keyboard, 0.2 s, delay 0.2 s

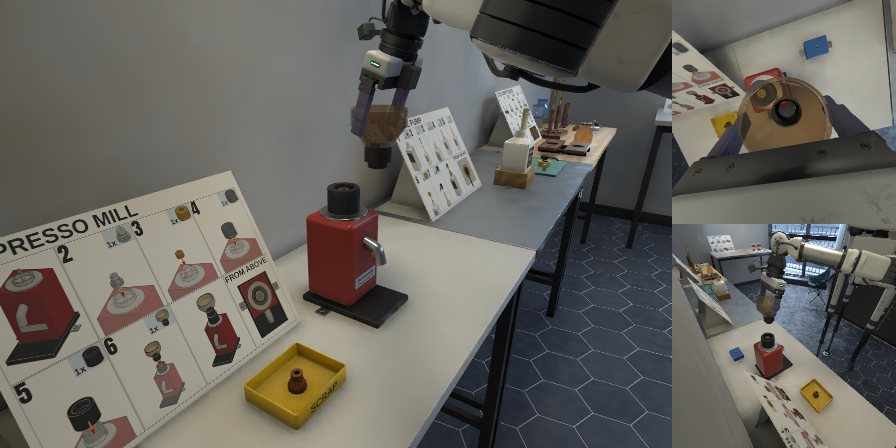R 70 130 786, -24 95 19, 62 0 79, 100. Camera 471, 0 38 93, 100 1 0

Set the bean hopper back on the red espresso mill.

> a16 f10 s4 q1 x6
